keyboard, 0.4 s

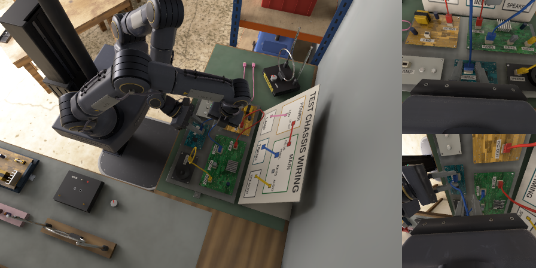R 38 885 467, -25 97 2, 92 25 -31, 13. L -29 981 514, 70 67 -24, -32 0 -95, 29. Base. Camera 1029, -2 90 44, 100 3 0

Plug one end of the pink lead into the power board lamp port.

R> r13 s1 z27 L> a8 r9 w4
